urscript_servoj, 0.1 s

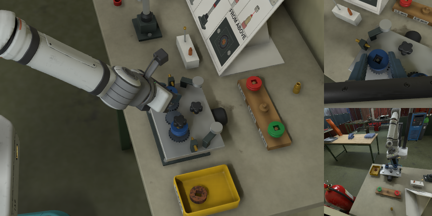R joints 0 10 124 70 29 82, 575 99 116, 52 45 -73, 65 -76 -1, 39. Torso joints 427. Camera 457 -642 1072, 8 59 -81, 99 -14 0
servoj([0.0022, 0.1688, 2.1623, 1.2152, 0.4999, 1.4234])
rq_move(166)
set_torso([0.427])

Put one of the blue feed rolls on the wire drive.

servoj([0.0022, 0.1770, 2.1693, 1.2416, 0.4953, 1.3931])
rq_move(189)
